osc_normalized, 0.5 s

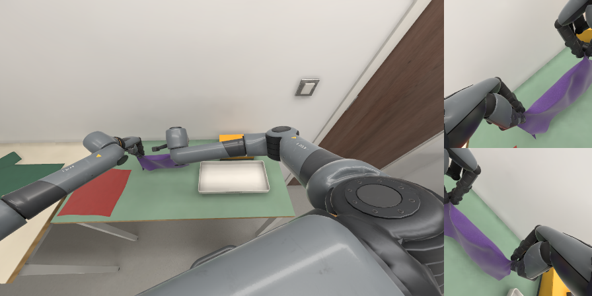R 619 -8 158, -1 0 -100, 99 -13 -1, 0, tips 17 35 123, 24 50 125, 6 46 124, -14 43 56. L 670 183 160, 0 0 -100, -92 39 0, 0, tips 16 -35 125, 24 -49 124, 6 -50 125, -14 -43 56. Base. Camera 121 -28 738, 59 -23 -78, -36 -93 0

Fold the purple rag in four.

[0.000, 0.000, 0.000, 0.000, 0.000, 0.000, 1.00, 0.000, 0.000, 0.000, 0.000, 0.000, 0.000, 0.000, 0.000, 0.000, 0.000, 0.000, 0.000, 0.000, 0.000, 0.000, 0.000, 0.000, 0.000, 1.00, 0.000, 0.000, 0.000, 0.000, 0.000, 0.000, 0.000, 0.000, 0.000, 0.000, 0.000, 0.000, 0.000, 0.000, 0.000]
